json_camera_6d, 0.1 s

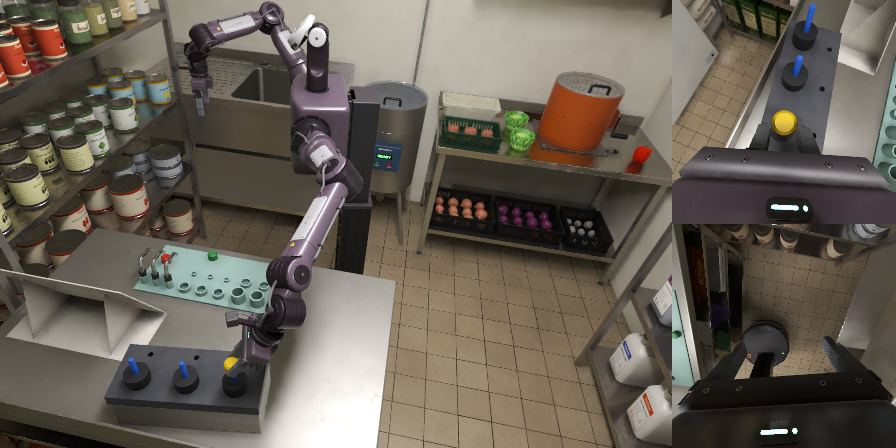R -516 -461 1718, -6 77 63, -6 -63 77, 110. L -230 314 989, -61 65 44, -12 -64 76, 32. Base. Camera 1109, 6 -77 -63
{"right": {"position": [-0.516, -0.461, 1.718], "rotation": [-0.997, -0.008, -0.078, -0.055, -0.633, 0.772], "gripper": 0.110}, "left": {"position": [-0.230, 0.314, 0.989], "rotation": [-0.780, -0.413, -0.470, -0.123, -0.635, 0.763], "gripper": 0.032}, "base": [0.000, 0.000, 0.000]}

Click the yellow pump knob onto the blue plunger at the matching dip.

{"right": {"position": [-0.516, -0.461, 1.718], "rotation": [-0.997, -0.009, -0.078, -0.055, -0.634, 0.772], "gripper": 0.110}, "left": {"position": [-0.230, 0.318, 0.993], "rotation": [-0.778, -0.418, -0.469, -0.124, -0.630, 0.766], "gripper": 0.047}, "base": [0.000, 0.000, 0.000]}
